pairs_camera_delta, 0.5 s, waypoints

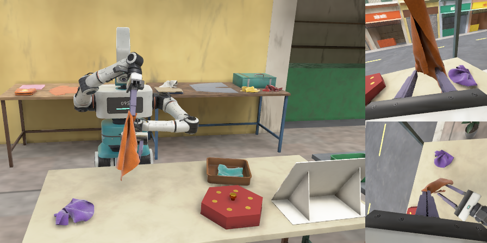R -221 -34 1453, -1 96 -27, -32 25 91, 2. L -233 160 1507, 3 54 -84, -100 -2 -5, 59. Base. Camera 1606, 4 -95 -30

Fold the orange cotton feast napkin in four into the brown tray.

R: position x=+0 y=+0 z=+0 rotation rx=+0.0 ry=+0.1 rz=+0.0 grip=-2 | L: position x=-1 y=-23 z=+0 rotation rx=-0.3 ry=-0.3 rz=-0.5
